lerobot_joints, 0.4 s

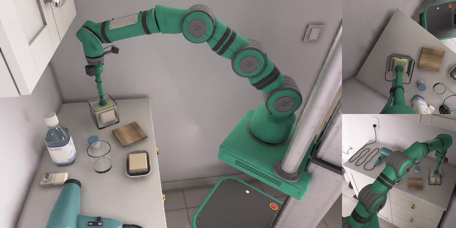R joints -27 48 1 57 -25 86 -87, 695 320 86, 3 1 -100, -100 1 -3, 40. Torso joints 535. Camera -50 838 703, 46 -64 -61, -80 -60 2
{"j1.pos": -26.8, "j2.pos": 47.7, "j3.pos": 0.9, "j4.pos": 57.4, "j5.pos": -25.1, "j6.pos": 85.7, "j7.pos": -87.5, "grip.pos": 100, "t1.pos": 534.9}

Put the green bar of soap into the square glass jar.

{"j1.pos": -26.7, "j2.pos": 42.9, "j3.pos": 2.4, "j4.pos": 61.8, "j5.pos": -22.8, "j6.pos": 79.8, "j7.pos": -85.4, "grip.pos": 100, "t1.pos": 535.0}
